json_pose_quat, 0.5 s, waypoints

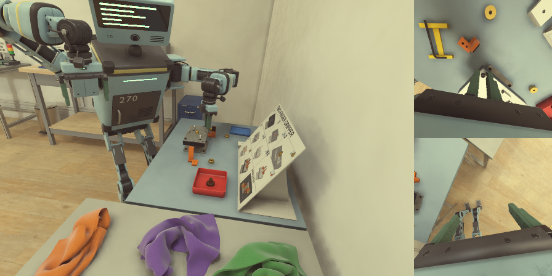R 407 -288 293, 0 0 -100, 0 -100 0, 110. L 425 239 92, 0 0 -100, 96 -29 0, 16. Base. Camera 1218 -418 531, -69 57 -45, 61 79 7
{"right": {"position": [0.407, -0.288, 0.293], "rotation": [0.000, -1.000, 0.000, -0.001], "gripper": 0.110}, "left": {"position": [0.425, 0.239, 0.092], "rotation": [0.000, 0.802, 0.598, 0.001], "gripper": 0.016}, "base": [0.000, 0.000, 0.000]}

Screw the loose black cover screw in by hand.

{"left": {"rotation": [0.000, 0.893, 0.451, 0.001], "gripper": 0.000}}
